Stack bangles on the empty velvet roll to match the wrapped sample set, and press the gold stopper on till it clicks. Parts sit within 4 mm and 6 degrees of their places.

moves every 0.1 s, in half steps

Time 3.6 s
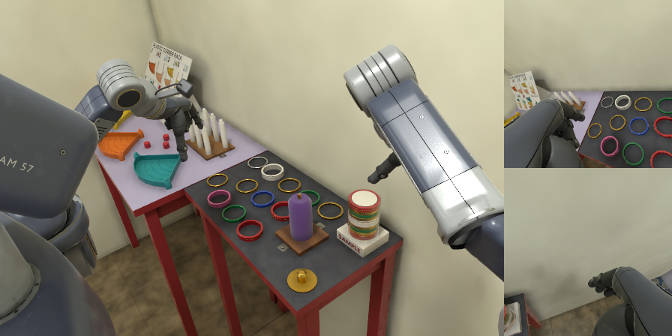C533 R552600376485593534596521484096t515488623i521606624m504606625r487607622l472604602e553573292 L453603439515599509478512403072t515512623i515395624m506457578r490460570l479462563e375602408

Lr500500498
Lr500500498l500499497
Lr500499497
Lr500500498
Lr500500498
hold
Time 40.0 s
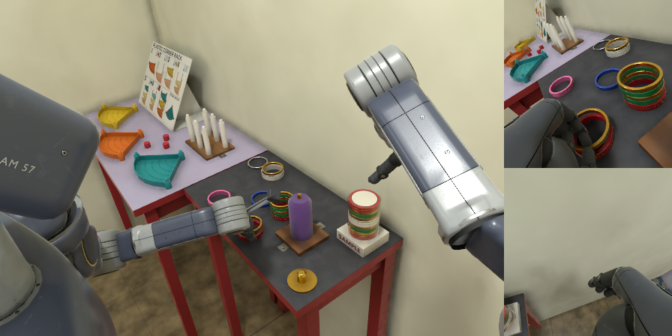C533 R553600376485593534596521484096t515488623i521606624m504606625r487607622l472604602e553573292 L477675434521597515536507407000t517463606i519448608m507455563r490457556l478458551e399644397

L501510496t501496498i501504498
L498506498t500499499i500502499
L498504498t500501500i500499500
Lt500502500i500498500
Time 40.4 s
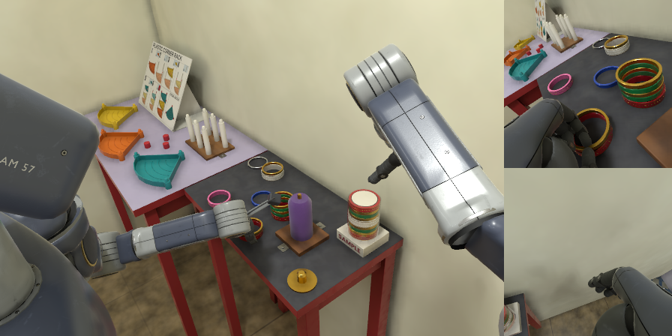C533 R552600376485593534596521484096t515488623i521606624m504606625r487607622l472604602e553573292 L477676434521596515536507407000t517464606i519447608m507455563r490457556l478458551e399645396

Lt500504500i499496500
Lt500505500i499496500
Lt500505501i499492500m500501505r500502504l501502503
Lt500502501m500500506l500501503
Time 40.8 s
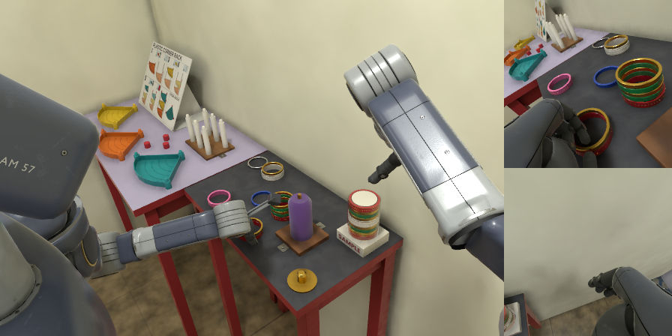C533 R552600376485593534596521484096t515488623i521606624m504606625r487607622l472604602e553573292 L477676434521596515536507407006t517469606i518440608m507456566r490458558l478459553e399645396

Lm500500506r500502507l501502505
L498496498m500500506r500500504
L496480499501500496500r500500502l500500502
L492466499503500492500m500500503r500500502l500500502
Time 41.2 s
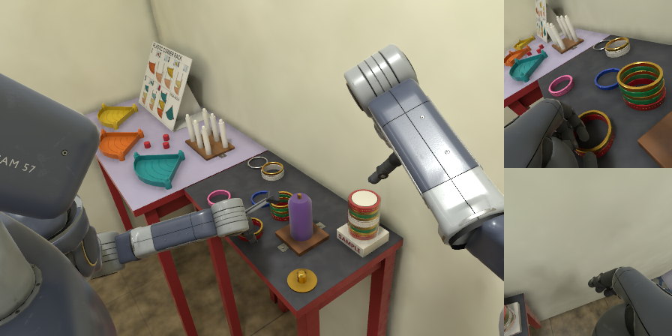C533 R553600376485593534596521484096t515488623i521606624m504606625r487607622l472604602e553573292 L477674434523596516536507407007t517469607i518437608m507456573r490459562l478460556e399645396

L486468500508500485500e470500490
L480476501511498476500m499500501r500500502e454506472
L476482499512498470500r500500502l501500501e445514455
L476484499514498470500m500500501l501500501e444516447
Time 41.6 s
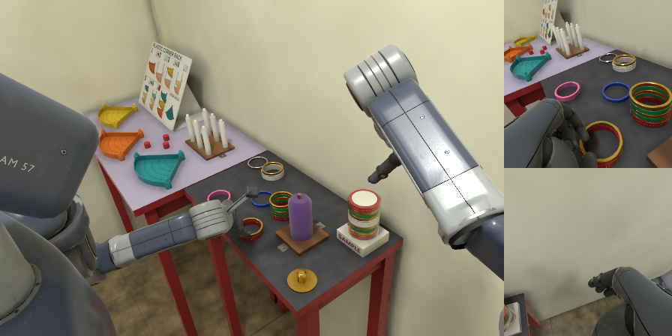C533 R552600376485593534596521484096t515488623i521606624m504606625r487607622l472604602e553573292 L473669435540589524538508408007t517469607i518437608m506456574r490459565l479461558e390646390

L476484501514498470500e448512447
L478484501512498470500r500501501l500500501
L478486499512498472500
L480488499512498474500e450490461
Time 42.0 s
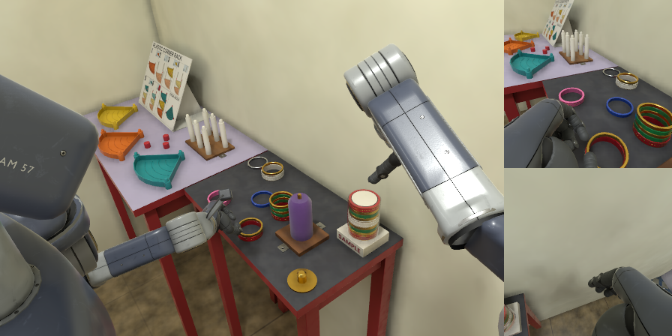C533 R552600376485593534596521484096t515488623i521606624m504606625r487607622l472604602e553573292 L469665436557575533541508409007t517469607i518437608m506456574r490460566l478461559e378648378

L484490500509498479500e457480482
L488492500506500485500e471480492
L494496499503500492500e485490496
hold
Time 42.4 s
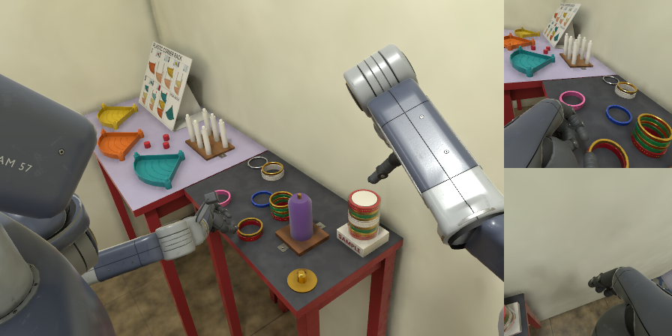C533 R552600376485593534596521484096t515488623i521606624m504606625r487607622l472604602e553573292 L468664436564568536542507410007t517469607i518437608m506456574r490460566l478461559e371644375

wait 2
Lt501501501i500499502m500500501
Lt501507509i499490511m499499512
Lt501523517i500476517m498490532
Lt500532516i503466513m499461546
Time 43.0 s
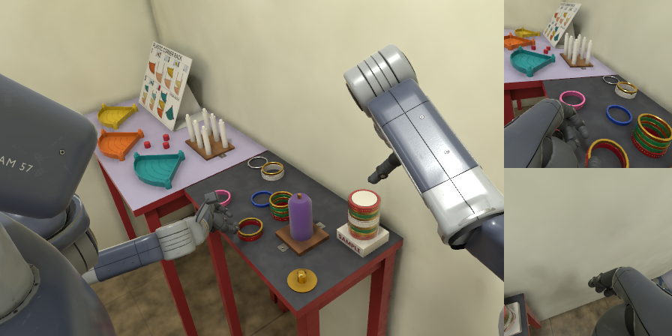C533 R552600376485593534596521484096t515488623i521606624m504606625r487607622l472604602e553573292 L468664436564568536543507410022t518478617i517425620m506456589r490460566l478461559e371644375

Lt500533507i506470504m501441536
Lt497522500i506483499m502455517
Li504493499m501473502
hold
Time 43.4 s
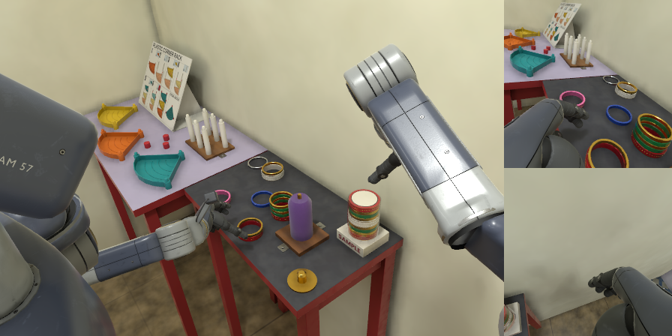C533 R552600376485593534596521484096t515488623i521606624m504606625r487607622l472604602e553573292 L468664436564568536543507410096t516511624i523395624m506399626r490460566l478461559e371644375

Li500499500m500494500
L506506501t499491501i500511501m500509500e506500511
L521522509i500511501m500512500e516496530
L531534516i500505500e525500535
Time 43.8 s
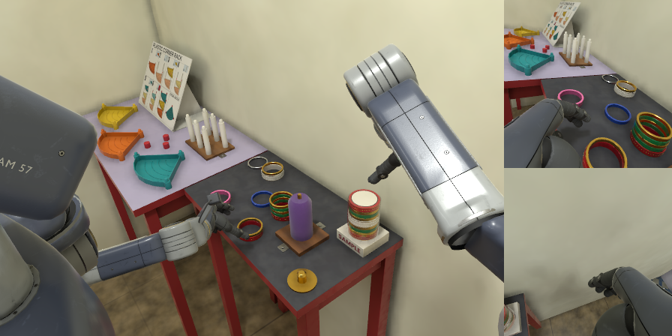C533 R552600376485593534596521484096t515488623i521606624m504606625r487607622l472604602e553573292 L470666437564568535543507410086t515505624i524404626m506403625r490460566l478461559e373644378

L533536518i500499500m501500500e532510524
L526534512t500495501i500502500m500501500r500500499e528514510
L519528507t500498500i500503500r500499500
L510518503502500500500t500496500i500501500
